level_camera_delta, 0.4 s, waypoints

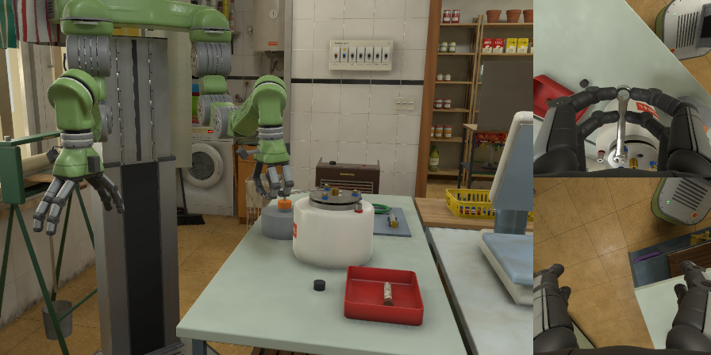R -370 297 941, -1 100 0, 49 1 87, 126, tips 19 -86 139, 18 86 140, -18 86 139, -18 -86 139. L 20 305 1164, 5 100 2, -45 0 90, 13, tips 18 16 130, 18 -13 130, -18 -11 130, -18 12 130. Base. Camera 503, 0 21 98, 100 -1 0

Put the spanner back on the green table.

R500500500t500500500i500500500m500500499r500500500 L614499564500534500487t500488493i500518488m500518487r500481487 B500500500
